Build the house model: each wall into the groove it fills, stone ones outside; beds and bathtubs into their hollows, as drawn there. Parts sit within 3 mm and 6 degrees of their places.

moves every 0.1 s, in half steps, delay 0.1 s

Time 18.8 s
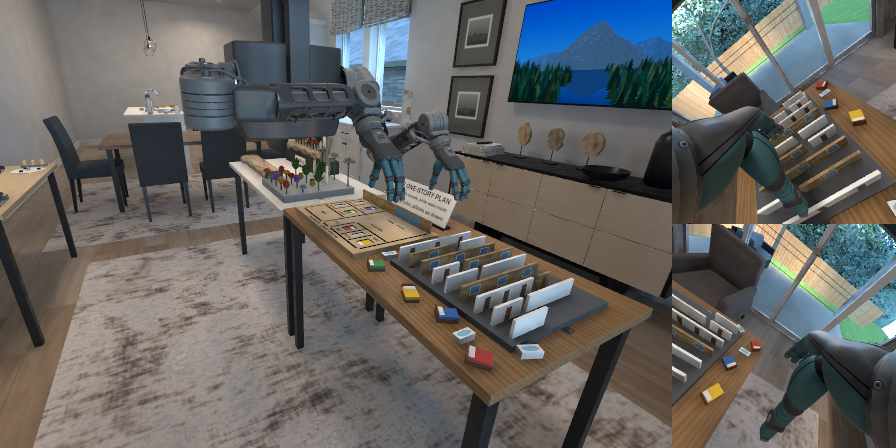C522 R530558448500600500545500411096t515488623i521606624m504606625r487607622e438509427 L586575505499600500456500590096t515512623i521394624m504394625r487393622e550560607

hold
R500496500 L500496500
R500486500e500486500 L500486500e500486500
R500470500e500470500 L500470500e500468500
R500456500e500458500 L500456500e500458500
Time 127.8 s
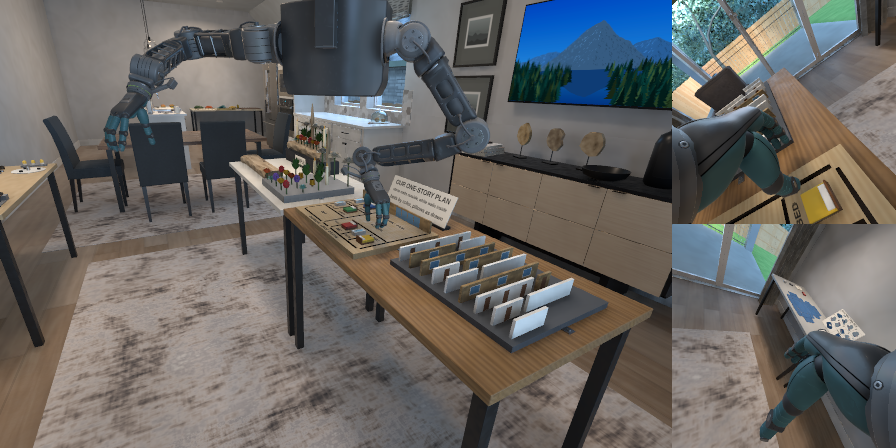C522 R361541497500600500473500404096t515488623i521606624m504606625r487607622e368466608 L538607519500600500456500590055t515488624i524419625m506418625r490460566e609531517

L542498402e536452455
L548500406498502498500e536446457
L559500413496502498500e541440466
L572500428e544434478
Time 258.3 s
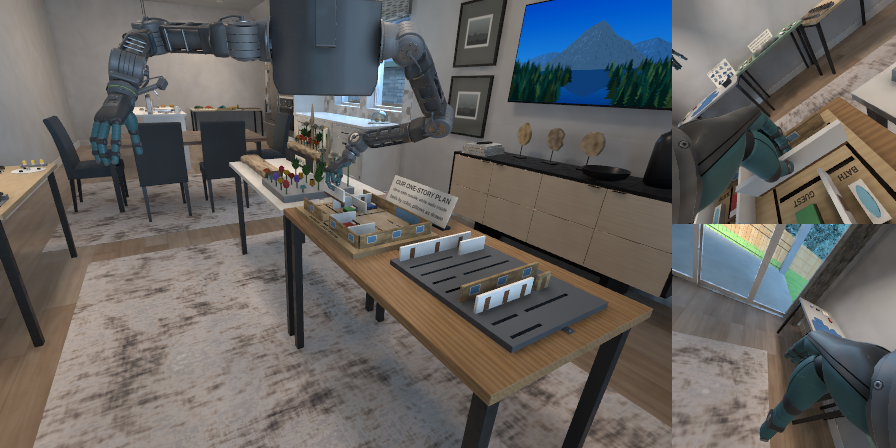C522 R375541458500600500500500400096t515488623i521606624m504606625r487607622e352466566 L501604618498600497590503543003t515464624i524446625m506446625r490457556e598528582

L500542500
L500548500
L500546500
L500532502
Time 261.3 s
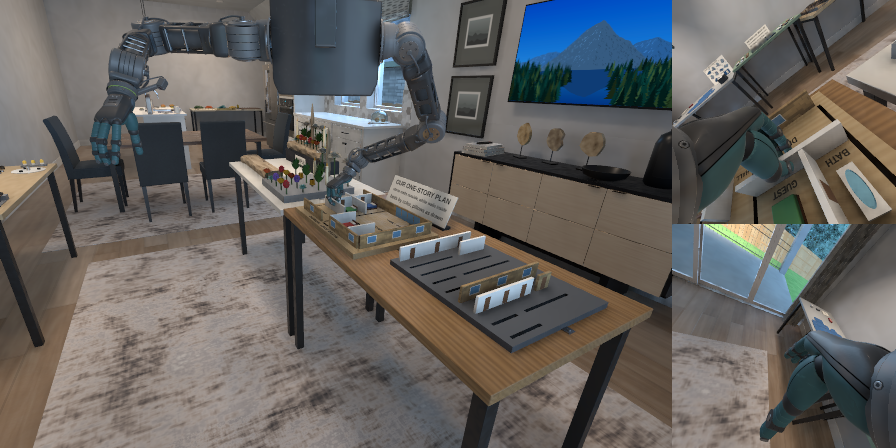C522 R376541458500600500500500400096t515488623i521606624m504606625r487607622e352466566 L503622618498600497590503543003t515464624i524446625m506446625r490457556e592533580

Lt500504500i500496500m500496500
Lt500510500i501487500m500487500r500501502
L500500500498500500500t500514500i500484500m500483500r500501505
Lt500509500m500487500r500501505
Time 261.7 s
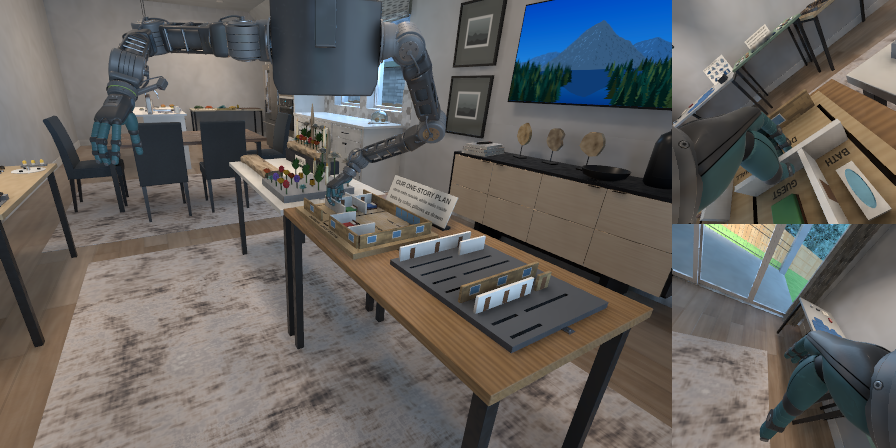C522 R376541458500600500500500400096t515488623i521606624m504606625r487607622e352466566 L503622618498600497590503543013t515469624i524441626m506441626r490457556e592533580

Lr500501506
Lr500501505
Lr500501504
Lt500499500
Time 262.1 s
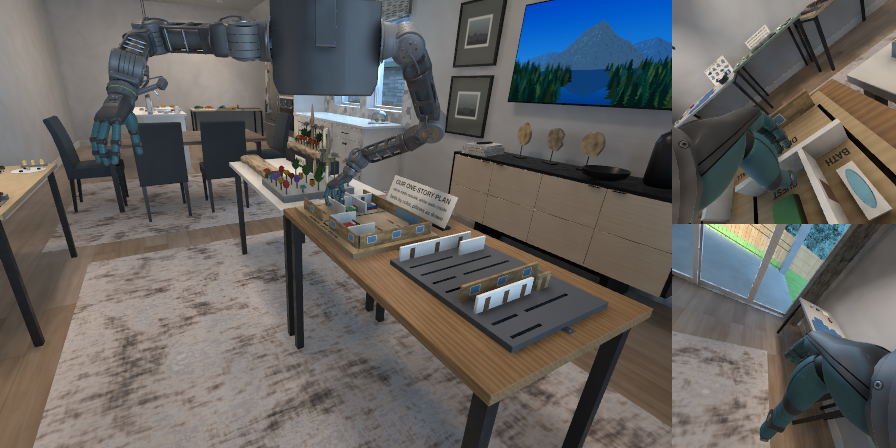C522 R376541458500600500500500400096t515488623i521606624m504606625r487607622e352466566 L503622618498600496590504543035t515478624i524429625m506428626r490459564e592533580

hold
L500488500
L500468500
L502442500
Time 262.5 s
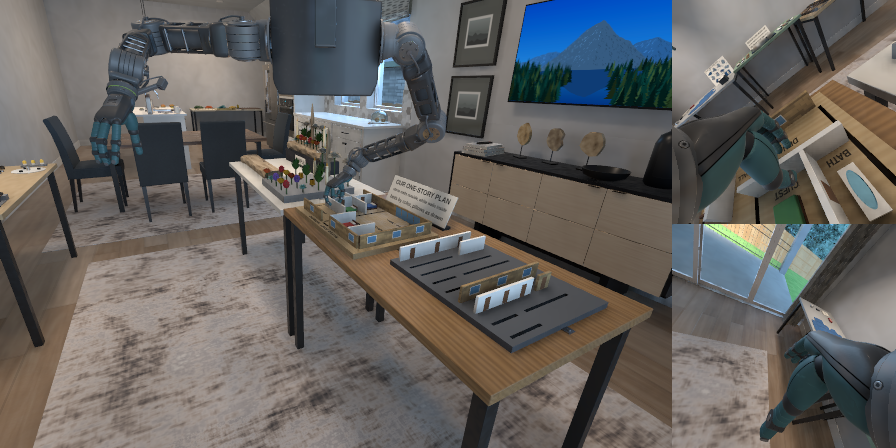C522 R375541458500600500500500400096t515488623i521606624m504606625r487607622e352466566 L503619618498600496590504543034t515478624i524428625m506428626r490459565e593532581

L502414498e536478501
L500402498e536474501
L500406500e531474505
L500430500
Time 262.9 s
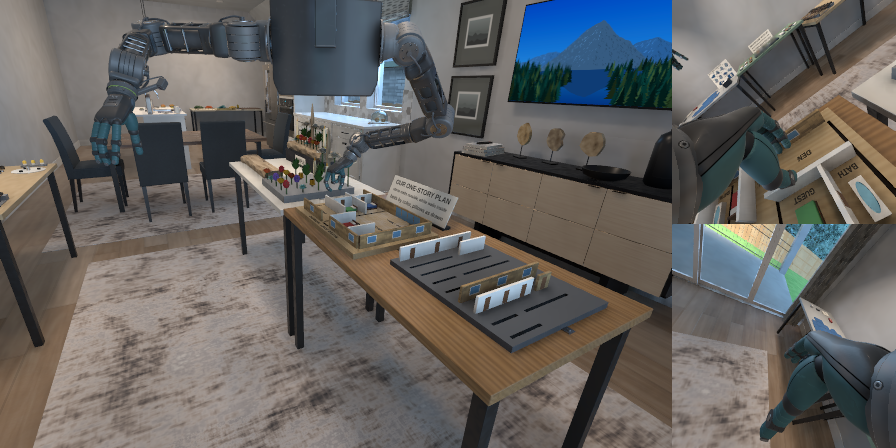C522 R376541458500600500500500400096t515488623i521606624m504606625r487607622e352466566 L503602618498600497590504542034t515478624i524428625m506428626r490459565e599528581

hold
L500492500
hold
L500500500
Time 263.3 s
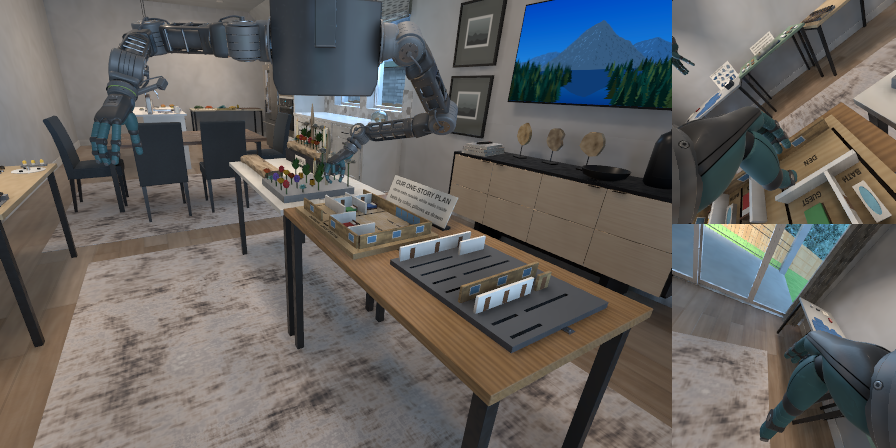C522 R375541458500600500500500400096t515488623i521606624m504606625r487607622e352466566 L503596618498600496590504543034t515478624i524428625m506428626r490459565e602525582

B499502495
B496508480
B492515462
B489520450
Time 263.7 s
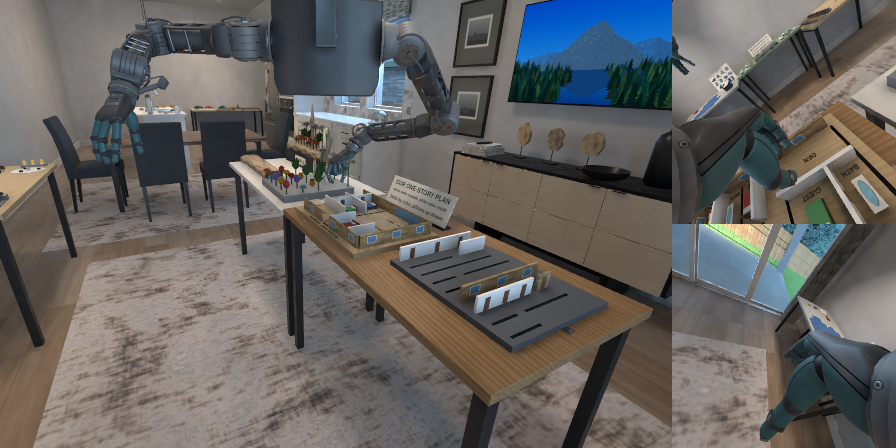C522 R374541463500600500496500400096t515488623i521606624m504606625r487607622e353466569 L507596618497600496592504539034t515477624i524428625m506428626r490459566e603525580

B489520449
B490516458
B494509475
hold
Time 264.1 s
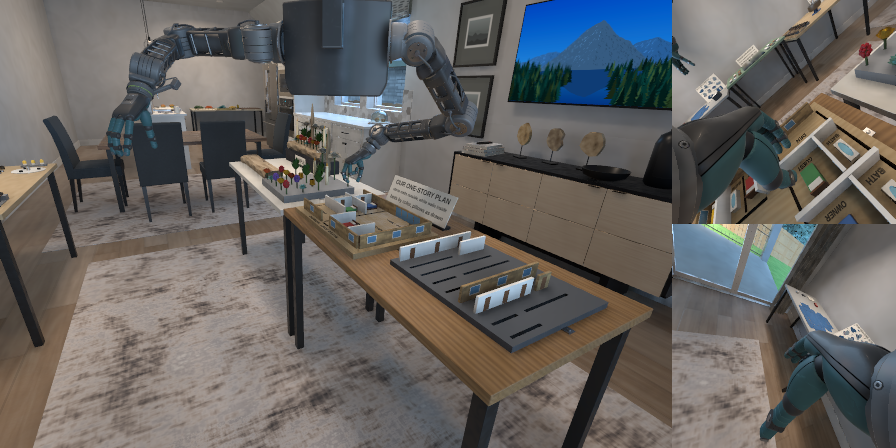C522 R371541484500600500483500401096t515488623i521606624m504606625r487607622e365466593 L523596620497600497596504526034t515478624i524428625m506428626r490459566e614525569

hold
hold
hold
hold
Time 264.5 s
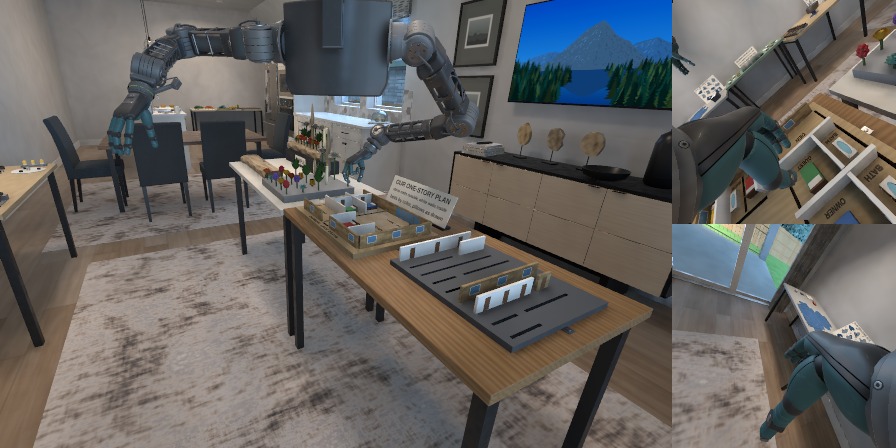C522 R370541485500600500483500402096t515488623i521606624m504606625r487607622e366466595 L523596620497600497596504526034t515478624i524428625m506428626r490459566e614525568

hold
L499500494
L497502468500498500500
L496506434500492500500
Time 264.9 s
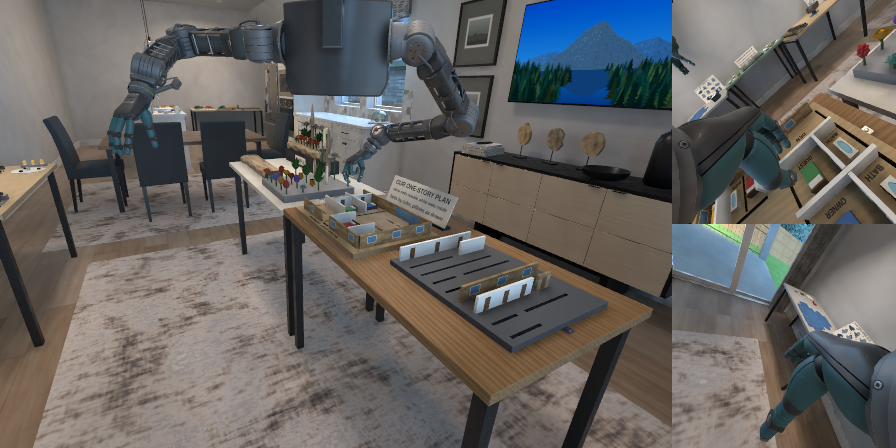C522 R370541485500600500483500402096t515488623i521606624m504606625r487607622e366466595 L523596617497600497596504527034t515478624i524428625m506428626r490459566e615525566

L496508408500484500500
L497508398500474500500
L499508394500464502500
L501508394498458502500e512496475
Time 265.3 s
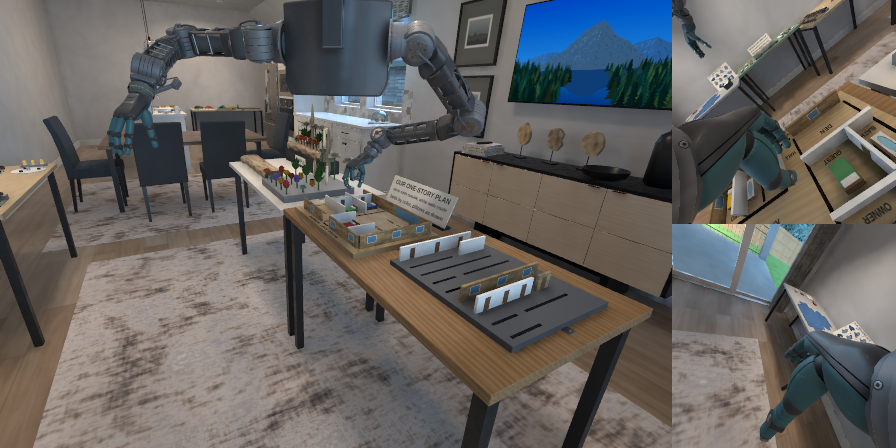C522 R370541485500600500483500402096t515488623i521606624m504606625r487607622e366466595 L523597600498600497592503540034t515478624i524428625m506428626r490459566e619524561

L505508393498456500500e508498477
L507508395500454500500
L513510395500454500500
L519510394498454500500
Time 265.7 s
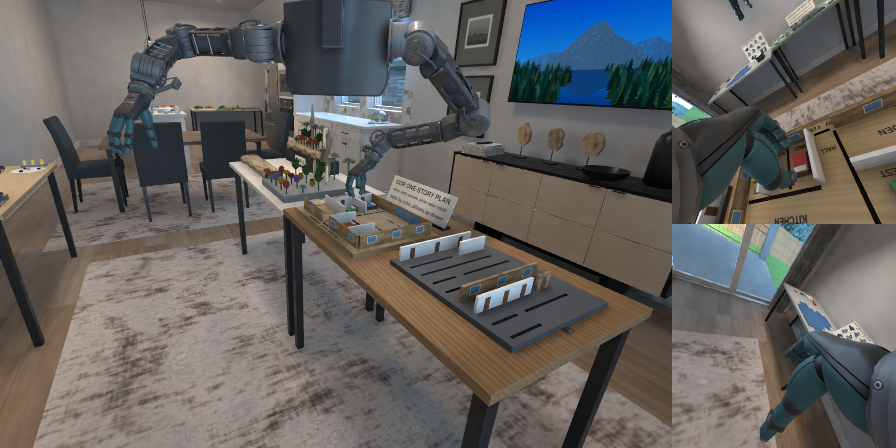C522 R370541485500600500483500402096t515488623i521606624m504606625r487607622e366466595 L524599577498600496574504568034t515477624i524428625m506428626r490459566e621523556

L523510396498456500500
L530510399498456500500
L540510402498454500500e512492477
L546508406500454500500
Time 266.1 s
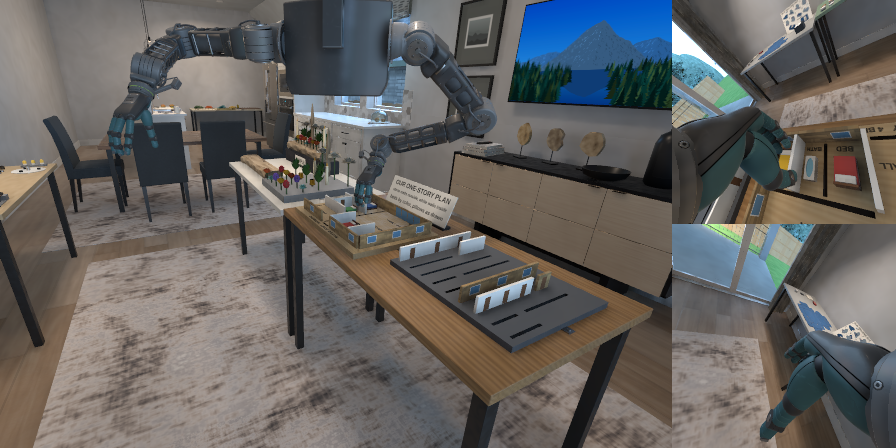C522 R370541485500600500483500402096t515488623i521606624m504606625r487607622e366466595 L531602553500600495544504590034t515478624i524428625m506428626r490459566e624521552

L557510411500456500500
L565510420498456500500
L578510431498456500500
L585508443498454500500
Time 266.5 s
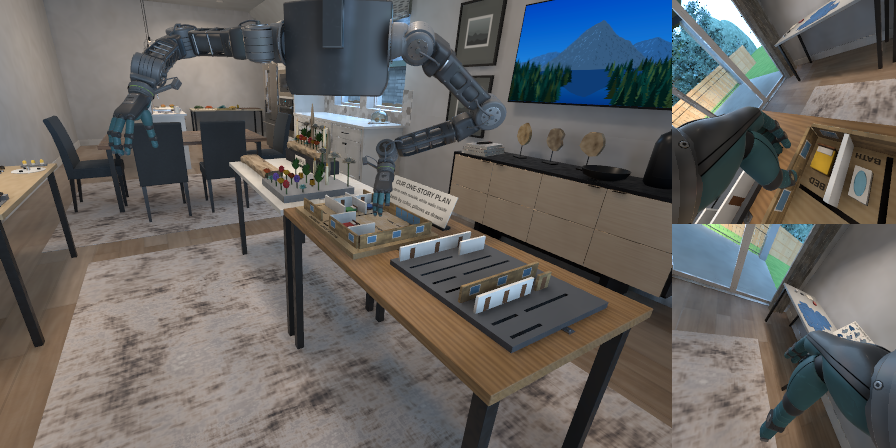C522 R370541485500600500483500402096t515488623i521606624m504606625r487607622e366466595 L543604537501600495516505599034t515477624i524428625m506428626r490459566e627518548

L592508452498454500500
L597508462500456500500
L601508465500456500500e526458474
L601508463498458500500e522460470
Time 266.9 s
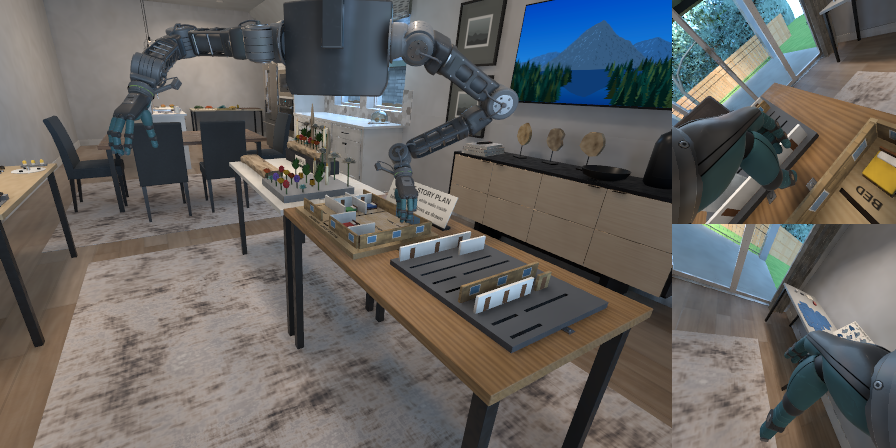C522 R370541485500600500483500402096t515488623i521606624m504606625r487607622e366466595 L566605526502600496479505598034t515477624i524428625m506428626r490459566e634507543

L599510463498464500500
L595514466500470498500
L582524471500482498500
L564534478500492500500
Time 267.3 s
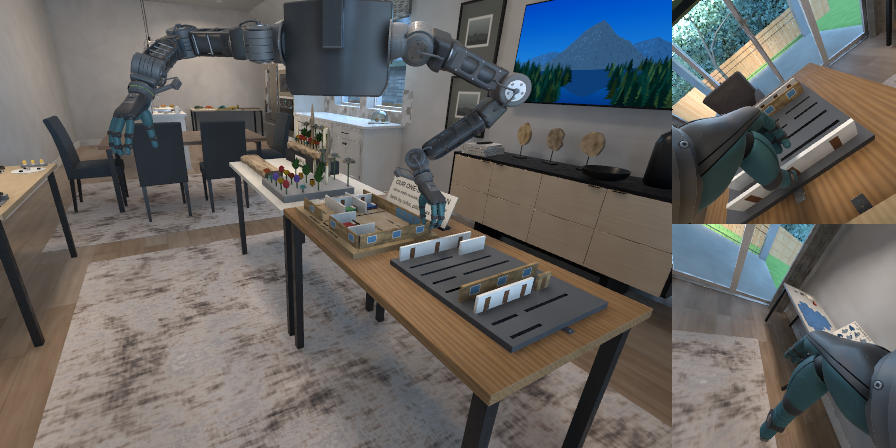C522 R370541485500600500483500402096t515488623i521606624m504606625r487607622e366466595 L584608520503600495459506591034t515477624i524428625m506428626r490459566e638500539

L537534487500496500500
L512524495
L498512500
hold
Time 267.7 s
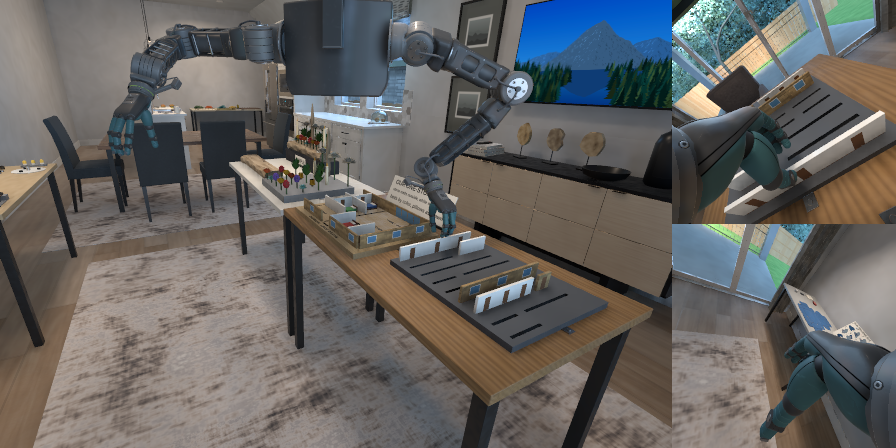C522 R370541485500600500483500402096t515488623i521606624m504606625r487607622e366466595 L591614518503600495456506590034t515477624i524428625m506428626r490459566e638499538

hold
hold
hold
hold
L498520502t500496500i499505500m500506500
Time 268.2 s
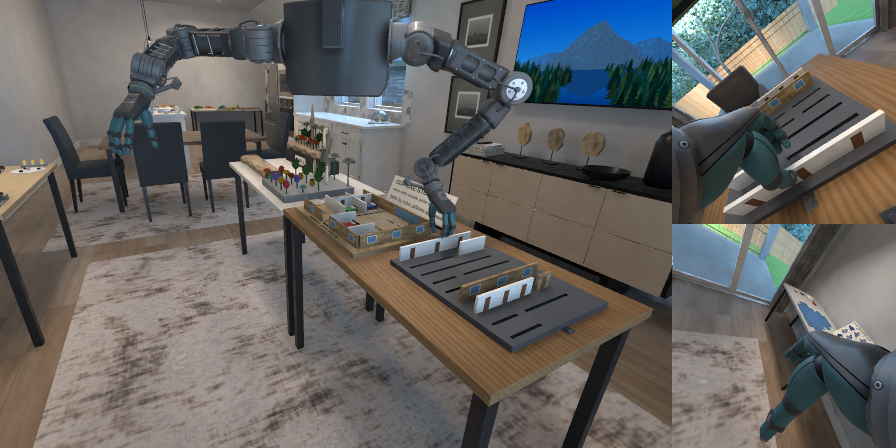C522 R370541485500600500483500402096t515488623i521606624m504606625r487607622e366466595 L591614517503600495456506590034t515477624i524428625m506428626r490459566e638499538

L498540502
L498544502t500496500i500505500m500506500
L500534500t500496500i500505500m500506500
L500518500t500496500i500505500m500506500
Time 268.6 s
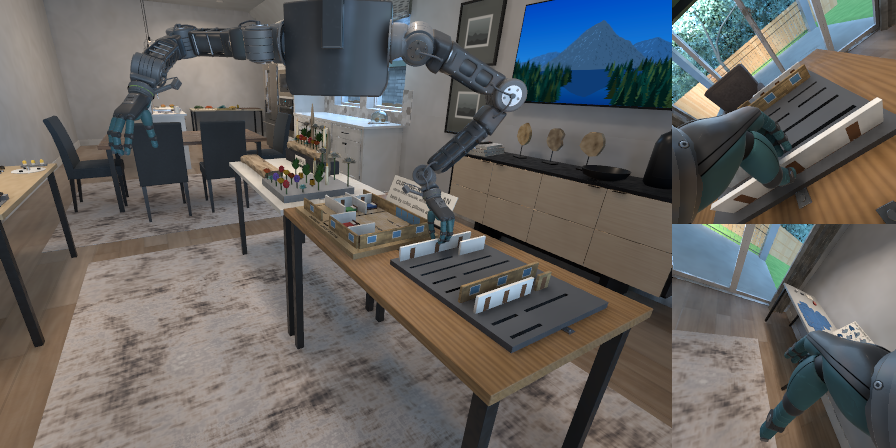C522 R370541485500600500483500402096t515488623i521606624m504606625r487607622e366466595 L590622518503600495456506590023t515473624i524434626m506435626r490459566e635505540

L500506500t500496500i500506500m500506500
Lt500496500i500506500m500506500
Lt500496500i500506500m500506500
Lt500496500i500506499m500506499
